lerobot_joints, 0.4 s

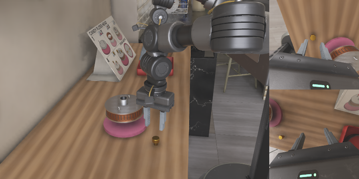R joints 117 27 -109 120 -69 -3 -10, 526 -165 150, 34 7 -94, 20 -98 0, 66. L joints 110 32 -116 102 -71 12 35, 537 257 82, 2 -1 -100, 84 -54 2, 42. Torso joints 704. Base. Camera 629 941 562, -4 -89 -45, -100 7 -5
{"right_j1.pos": 116.6, "right_j2.pos": 27.3, "right_j3.pos": -109.4, "right_j4.pos": 119.7, "right_j5.pos": -68.8, "right_j6.pos": -2.7, "right_j7.pos": -10.1, "right_grip.pos": 60, "left_j1.pos": 109.6, "left_j2.pos": 32.4, "left_j3.pos": -115.8, "left_j4.pos": 101.9, "left_j5.pos": -71.2, "left_j6.pos": 11.9, "left_j7.pos": 35.3, "left_grip.pos": 38, "t1.pos": 704.4, "forward.pos": 0.0, "left.pos": 0.0, "turn_left.pos": 0.0}

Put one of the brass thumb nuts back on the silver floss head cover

{"right_j1.pos": 116.6, "right_j2.pos": 27.2, "right_j3.pos": -109.4, "right_j4.pos": 119.7, "right_j5.pos": -68.9, "right_j6.pos": -2.7, "right_j7.pos": -10.0, "right_grip.pos": 60, "left_j1.pos": 107.1, "left_j2.pos": 32.4, "left_j3.pos": -116.1, "left_j4.pos": 101.1, "left_j5.pos": -70.9, "left_j6.pos": 10.7, "left_j7.pos": 38.3, "left_grip.pos": 38, "t1.pos": 704.5, "forward.pos": 0.2, "left.pos": 0.0, "turn_left.pos": 0.0}
